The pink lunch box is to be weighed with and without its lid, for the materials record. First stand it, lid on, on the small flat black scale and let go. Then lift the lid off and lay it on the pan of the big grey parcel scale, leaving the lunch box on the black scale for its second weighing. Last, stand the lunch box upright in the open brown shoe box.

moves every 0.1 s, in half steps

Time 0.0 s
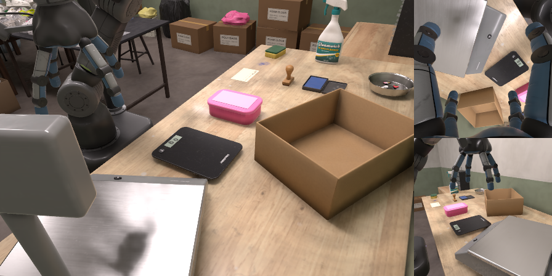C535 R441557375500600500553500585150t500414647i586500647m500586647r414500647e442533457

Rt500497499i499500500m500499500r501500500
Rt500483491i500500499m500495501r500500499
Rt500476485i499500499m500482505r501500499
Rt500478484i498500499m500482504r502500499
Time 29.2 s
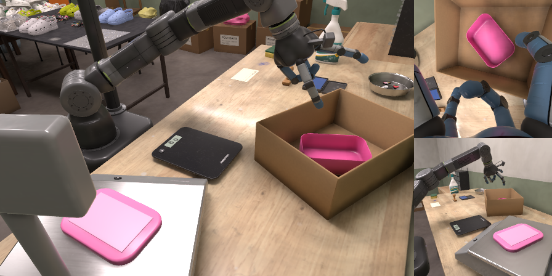C535 R559581411549587492415550514078t500386628i570500646m500480594r430500647e468563475

done
